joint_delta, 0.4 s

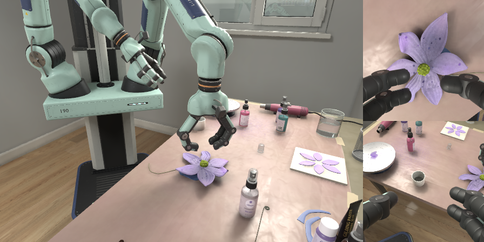R joints -64 22 -13 136 144 6 -72, 357 199 963, 30 63 -72, 91 -42 0, 79, tips 0 -52 176, 15 50 178, -15 50 178. L joints -23 50 -41 82 -5 64 64, 674 262 828, 0 0 -100, 5 -100 0, 41, tips 0 35 160, 15 -28 160, -15 -29 160. Torso joints 413. Camera 1217 9 1180, -87 28 -41, 31 95 1

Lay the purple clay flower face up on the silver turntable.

R502500501500500500500501t500500500i500500500m500501500 L503506503503506489502495t500495499i500499500m500501500
